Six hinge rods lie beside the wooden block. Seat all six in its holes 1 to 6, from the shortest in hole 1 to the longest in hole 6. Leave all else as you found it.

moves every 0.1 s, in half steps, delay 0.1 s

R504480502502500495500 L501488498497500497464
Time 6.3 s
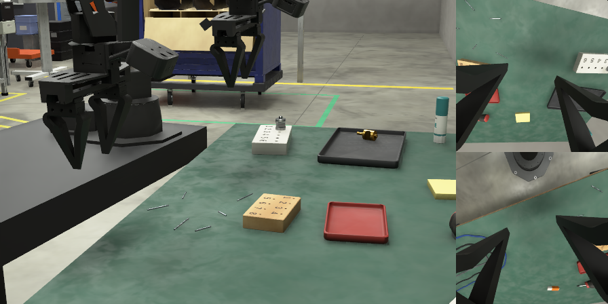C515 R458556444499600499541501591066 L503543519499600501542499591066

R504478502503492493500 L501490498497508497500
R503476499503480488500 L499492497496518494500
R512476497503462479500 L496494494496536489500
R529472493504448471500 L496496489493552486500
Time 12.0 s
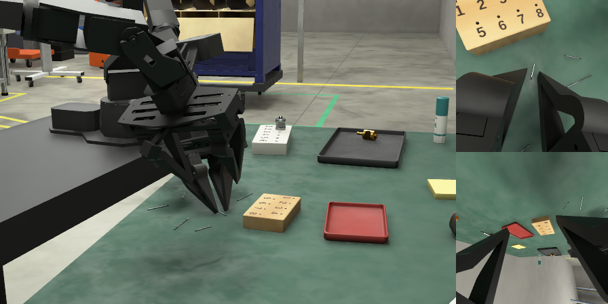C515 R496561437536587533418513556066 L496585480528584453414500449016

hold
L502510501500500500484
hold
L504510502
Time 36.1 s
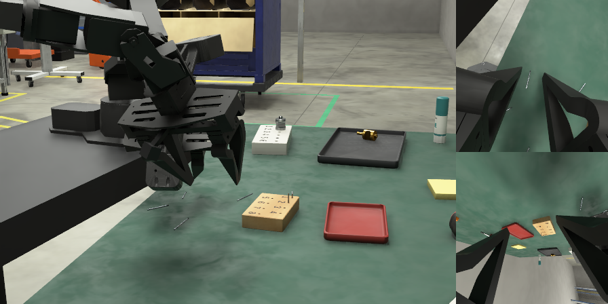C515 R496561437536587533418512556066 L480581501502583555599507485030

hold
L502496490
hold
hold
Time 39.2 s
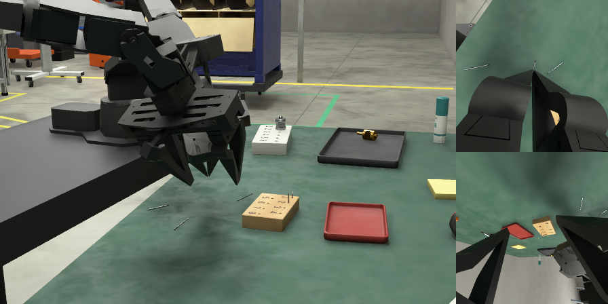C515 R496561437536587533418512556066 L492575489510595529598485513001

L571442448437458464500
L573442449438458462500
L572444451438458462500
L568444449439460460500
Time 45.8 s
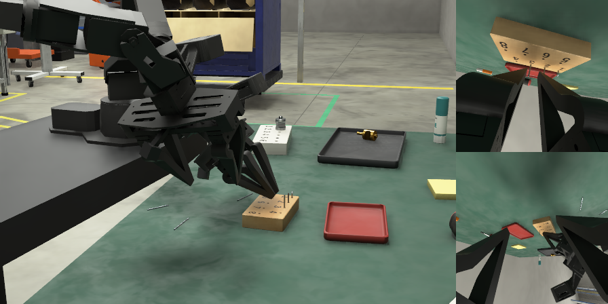C515 R496561437536587533418512556066 L514575475566572476535499594030

L431444503478466565500
L427454503477464567500
L422460508479464567500
L420464509481464568500
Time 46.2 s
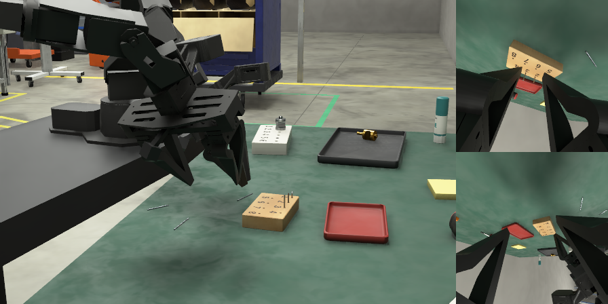C515 R496561437536587533418512556066 L502573477540589481515514598030

L419466510483466569500
L421468511482466566500
L425470511482466566500
L429476513484466567500
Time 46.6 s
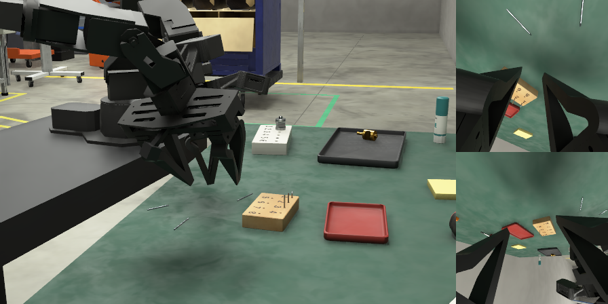C515 R496561437536587533418512556066 L488573481504598480486520597030

L435486513486468568500
L442492512486466568500
L454498510486466566500
L464502506487468564500
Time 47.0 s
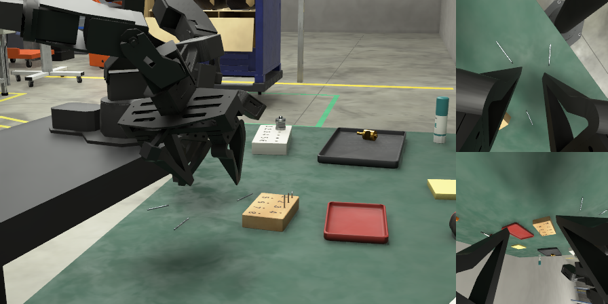C515 R496561437536587533418512556066 L479575483475594475466516593030

L477500503489472554500
L486502503492478544500
L491508500494484528500
L493520501
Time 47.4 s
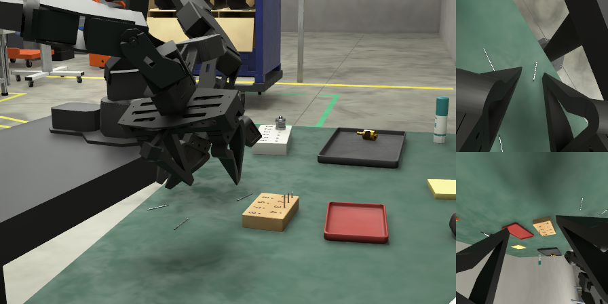C515 R496561437536587533418512556066 L475576484454582466449508586030

L496522500
L500516500
hold
L503500497
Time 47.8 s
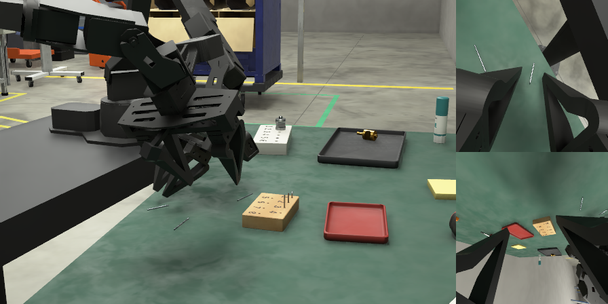C515 R496561437536587533418512556066 L474580485451580465447506585030

hold
hold
hold
L500502496498498499487
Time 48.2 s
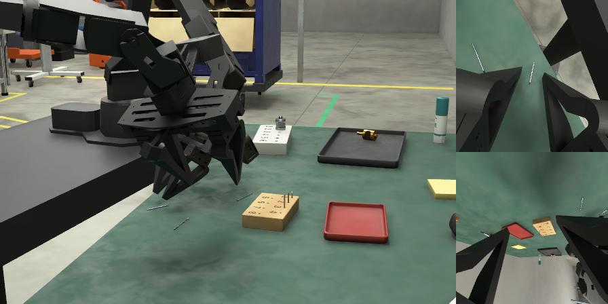C515 R496561437536587533418512556066 L474580485451580465447505585030

L497508497
L497512497
L495512496
L495508496
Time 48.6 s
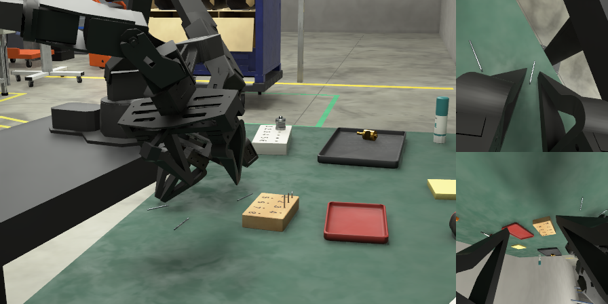C515 R496561437536587533418512556066 L474582485452580464447505584017

L497506497
L499506497
L499506497
hold
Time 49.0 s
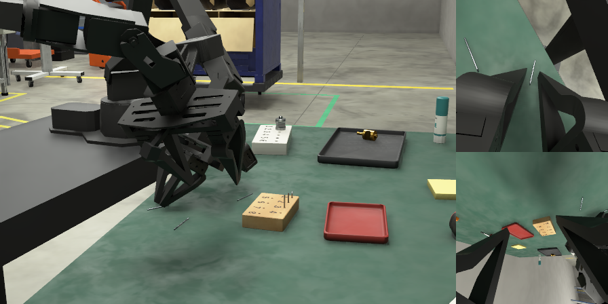C515 R496561437536587533418512556066 L474584485452580464447506584017

hold
L501500498498500499483
hold
L499500497
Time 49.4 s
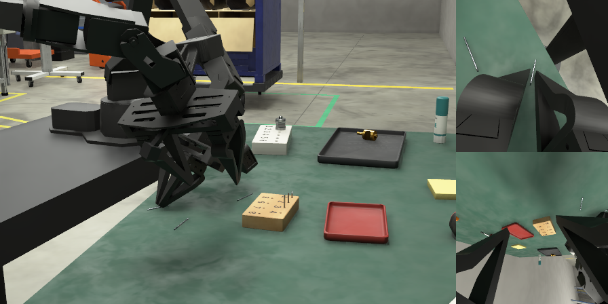C515 R496561437536587533418512556066 L474584485452580464447506584001

hold
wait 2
L510466491
L525436483497500497500
L543412471498506484500
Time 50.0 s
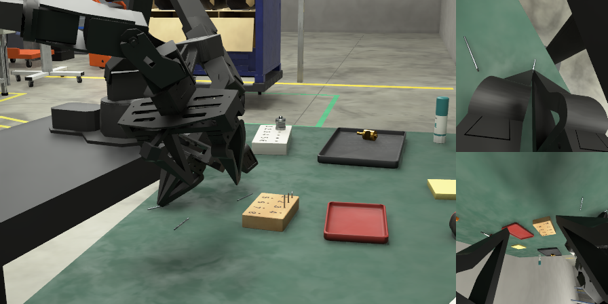C515 R496561437536587533418512556066 L474583485451580465447504584001

L563402460497512468500
L575410454498520451500
L577426453501526437500
L578440456504530430500
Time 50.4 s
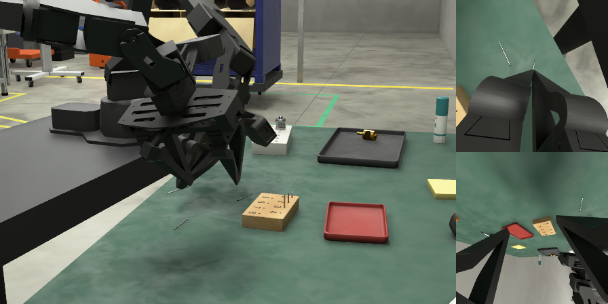C515 R496561437536587533418512556066 L486573479469591472457513589001

L579452458511532426500
L583462460512532427500
L587468462512530427500
L589468461511530426500
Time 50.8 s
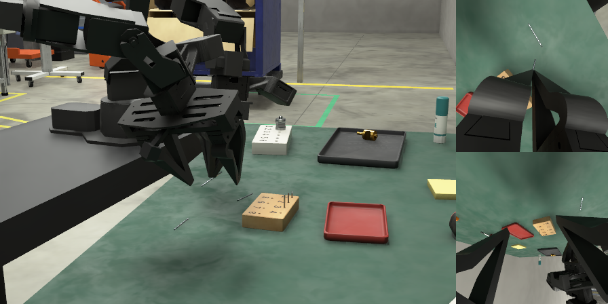C515 R496561437536587533418512556066 L497569474498598480477519596001

L588464460509530425500
L583464460510532423500
L576466461510532423500
L565474465511532426500
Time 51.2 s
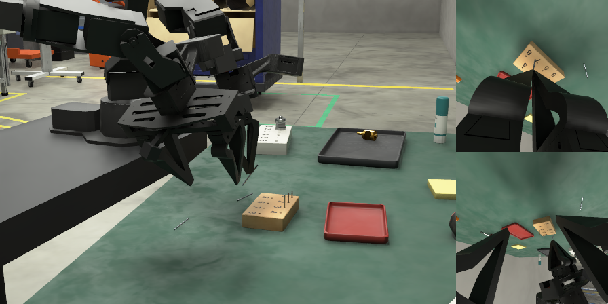C515 R496561437536587533418512556066 L510567470534593485500516599001

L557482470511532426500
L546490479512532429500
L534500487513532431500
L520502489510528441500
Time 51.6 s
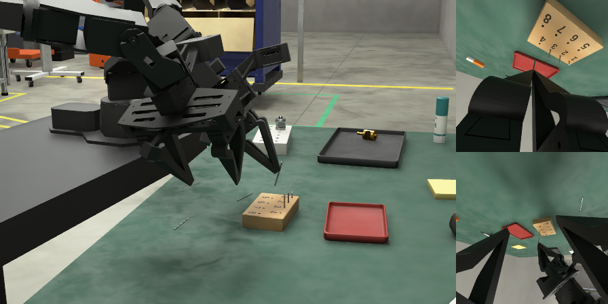C515 R496561437536587533418512556066 L518567467564575483520505598001

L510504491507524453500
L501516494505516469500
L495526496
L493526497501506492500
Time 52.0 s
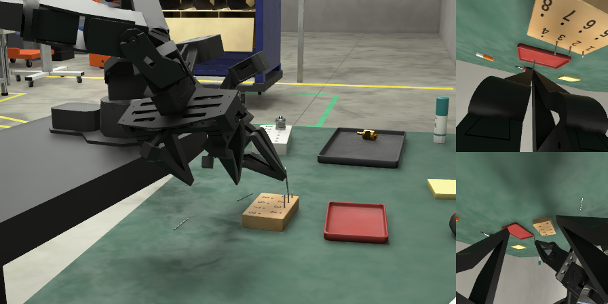C515 R496561437536587533418512556066 L518571467576562479529497596001

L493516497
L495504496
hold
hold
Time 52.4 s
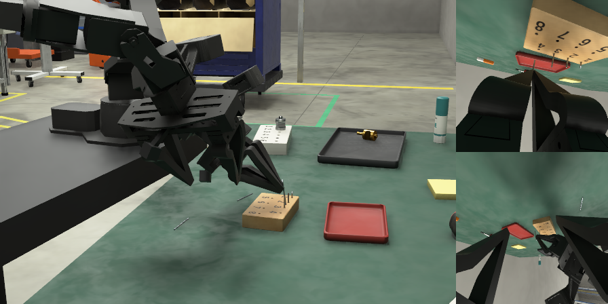C515 R496561437536587533418512556066 L518574467576561479530496595001

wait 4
L500466491497504501500
L500442485497508503500
L497418477495514511500
L498396471489518515500
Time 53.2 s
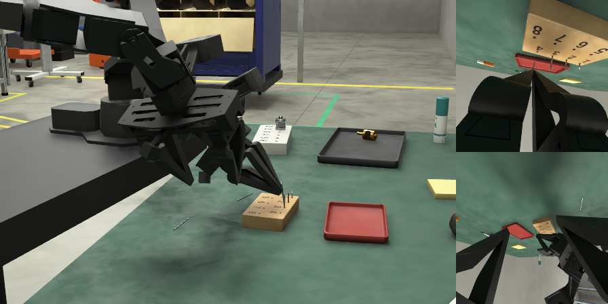C515 R496561437536587533418512556066 L517574467574564479533493594001

L498420480491518516500
L500466496494514515500
L503502503
L505518504
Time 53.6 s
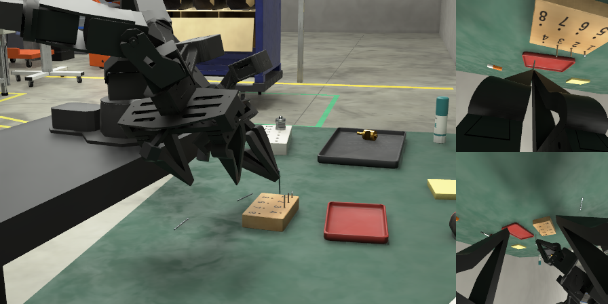C515 R496561437536587533418512556066 L516570465565571473543496590001

L505510502
L506506501
L506502501498502499500
hold
